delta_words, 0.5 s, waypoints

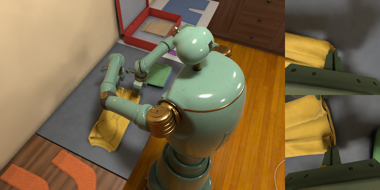R -20 1035 859, -14 99 -7, 31 10 95, 3. L -147 1037 906, -4 99 -9, 33 10 94, 3. Base. Camera 1862, 1 78 63, 100 -1 0

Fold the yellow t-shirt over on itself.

R left 8 up 39 near 22 tipaway 5 cw 1 tipright 2 close 1 L left 8 up 39 near 22 tipaway 5 tipright 2 close 1 B500500500
